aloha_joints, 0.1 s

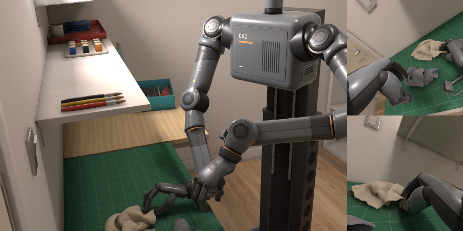R joints 33 7 -84 44 -35 -88 158, 598 -88 810, 74 -20 -64, 36 -68 64, 5, tips 17 37 123, 24 57 124, 6 59 125, -13 56 121. L joints 34 57 -61 114 26 -55 57, 554 133 930, 0 -1 -100, -96 28 0, 41, tips 17 -18 124, 26 -76 125, 6 -76 125, -15 -76 121. Torso joints 757. Base. Camera 1253 767 1581, -63 -68 -38, -72 69 -6
[0.588, 0.996, -1.060, 1.990, 0.459, -0.964, 0.990, 0.43, 0.017, -0.018, 0.124, 0.026, -0.076, 0.125, 0.006, -0.076, 0.125, -0.015, -0.076, 0.121, 0.584, 0.123, -1.472, 0.768, -0.614, -1.542, 2.756, 0.05, 0.017, 0.037, 0.123, 0.024, 0.057, 0.124, 0.006, 0.059, 0.125, -0.013, 0.056, 0.121, 0.757, 0.000, 0.000, 0.000]

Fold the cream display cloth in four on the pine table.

[0.588, 0.996, -1.060, 1.990, 0.459, -0.964, 0.990, 0.43, 0.017, -0.019, 0.124, 0.026, -0.075, 0.125, 0.006, -0.076, 0.125, -0.015, -0.076, 0.121, 0.583, 0.120, -1.472, 0.767, -0.614, -1.543, 2.756, 0.00, 0.018, 0.052, 0.118, 0.023, 0.050, 0.121, 0.006, 0.055, 0.123, -0.014, 0.054, 0.121, 0.757, 0.000, 0.000, 0.000]
